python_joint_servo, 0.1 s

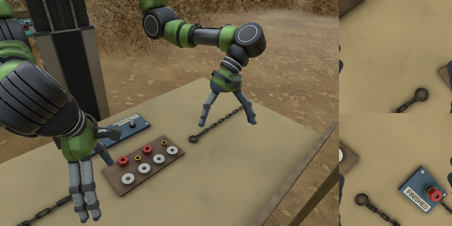R joints -3 31 69 28 -115 40, 657 -139 1031, 29 6 -96, 80 -56 21, 126, tips 0 -75 146, 12 74 147, -12 74 147. L joints 13 26 72 42 -108 41, 667 245 1032, 42 -19 -89, -57 -82 -10, 126, tips 0 75 145, 12 -74 147, -12 -74 147. Torso joints 801. Base. Camera 942 -178 1411, -64 48 -60, 59 81 3
right.servo_j([-0.049, 0.535, 1.206, 0.480, -2.001, 0.701])
right.gripper.move(0.126)
right.move_thumb(0.000, -0.075, 0.146)
right.move_index(0.012, 0.074, 0.147)
right.move_middle(-0.012, 0.074, 0.147)
left.servo_j([0.230, 0.461, 1.262, 0.741, -1.878, 0.713])
left.gripper.move(0.126)
left.move_thumb(0.000, 0.075, 0.145)
left.move_index(0.012, -0.074, 0.147)
left.move_middle(-0.012, -0.074, 0.147)
torso.move(0.801)
base.move(0.000, 0.000, 0.000)

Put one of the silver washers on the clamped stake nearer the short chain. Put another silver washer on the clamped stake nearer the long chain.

right.servo_j([-0.053, 0.543, 1.190, 0.478, -1.994, 0.702])
left.servo_j([0.233, 0.470, 1.243, 0.740, -1.874, 0.705])
base.move(-0.006, -0.019, 0.069)
